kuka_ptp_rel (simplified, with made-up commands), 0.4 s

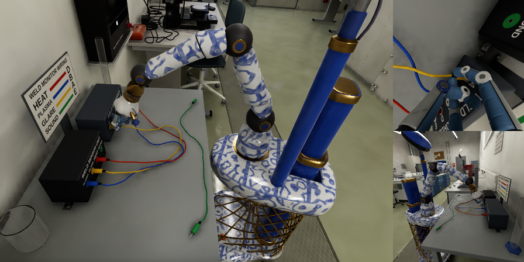R joints -25 21 -6 99 3 32 -2, 599 198 62, 43 16 -89, 84 30 46, 19, tips 0 28 101, 9 -8 142, -10 -8 143. Torso joints 499. Base. Camera 131 776 650, 19 -74 -65, -95 -30 7

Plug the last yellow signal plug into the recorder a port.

PTP_REL {A1 -0.39, A2 -2.23, A3 -0.13, A4 3.23, A5 -0.38, A6 -1.08, A7 0.38}
GRIP(0.4)
SET_thumb({thumb_x 0.0, thumb_y 0.1, thumb_z 1.9})
SET_index({index_x -2.1, index_y -2.9, index_z -1.5})
SET_middle({middle_x 1.9, middle_y -2.7, middle_z -2.1})
SET_base({forward 0.3, left 0.1, turn_left 0.00})
